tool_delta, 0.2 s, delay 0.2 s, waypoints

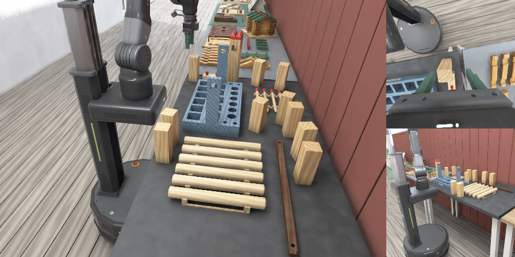R -13 440 1467, 0 100 0, 24 0 97, 76. Base. Camera 1454, 1 56 83, 100 -1 0

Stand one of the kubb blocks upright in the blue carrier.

R466477520500500503500 B500500500
